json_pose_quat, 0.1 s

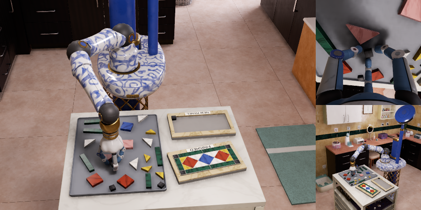R 630 -50 840, 0 1 -100, 29 96 1, 35, tips 0 -25 147, 22 13 146, -22 13 147. Base. Camera 1767 33 2001, -79 6 -61, 7 100 1
{"arm": {"position": [0.630, -0.050, 0.840], "rotation": [0.002, 0.148, 0.989, 0.003], "gripper": 0.035, "thumb": [0.000, -0.025, 0.147], "index": [0.022, 0.013, 0.146], "middle": [-0.022, 0.013, 0.147]}, "base": [0.000, 0.000, 0.000]}

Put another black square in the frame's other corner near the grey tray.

{"arm": {"gripper": 0.021, "thumb": [0.000, -0.020, 0.147], "index": [0.014, 0.008, 0.146], "middle": [-0.013, 0.008, 0.147]}}
